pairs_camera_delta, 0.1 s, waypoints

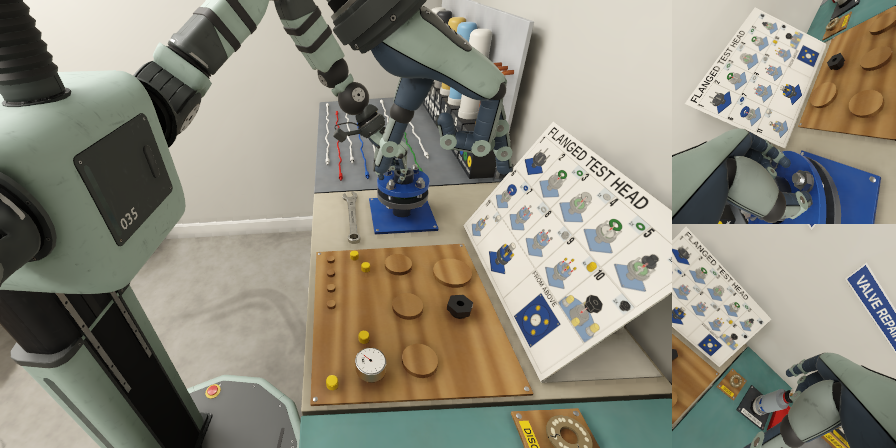R 89 -51 307, 5 81 59, 99 3 -13, 61, tips 13 -11 103, 13 89 104, 5 37 62, -9 34 56. L 132 -112 887, 7 81 59, -89 -21 39, 21, tips 13 -16 105, 13 -62 105, 5 -36 62, -8 -34 55. Base. Camera 573, -6 -80 -59

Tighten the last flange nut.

R: position x=+0 y=-1 z=+1 grip=-1 thumb thumb_x=+0 thumb_y=+0 thumb_z=+0 index index_x=+0 index_y=-1 index_z=+1 middle middle_x=+0 middle_y=+0 middle_z=+1 ring ring_x=+0 ring_y=+0 ring_z=+0 | L: position x=+2 y=+12 z=+9 rotation rx=-0.1 ry=+0.0 rz=-0.1 grip=-1 thumb thumb_x=+0 thumb_y=+1 thumb_z=+0 index index_x=+0 index_y=+0 index_z=+0 middle middle_x=-1 middle_y=+0 middle_z=+0 ring ring_x=+0 ring_y=+0 ring_z=+1 | base forward=+0 left=+0 turn_left=+0.0
